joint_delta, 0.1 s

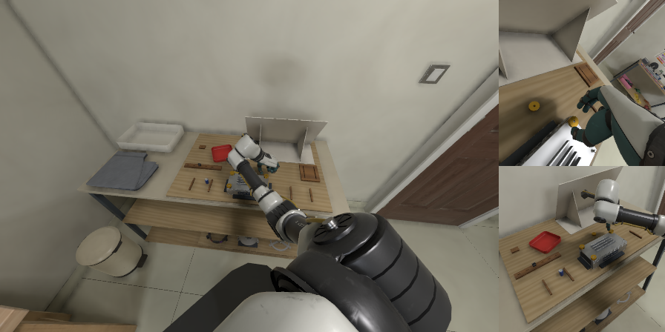R joints 25 19 76 -20 -110 98, 437 -475 108, 0 0 -100, -39 -92 0, 38, tips 15 20 124, 24 73 125, 6 73 125, -10 40 66, -21 39 59. Torso joints 414. Base. Head -39 45. Camera 58 -55 719, 54 -44 -72, -63 -78 0

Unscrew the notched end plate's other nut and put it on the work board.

R507498481504491526501t500500500i500500500m500500500r500500500l500500500 B500500500
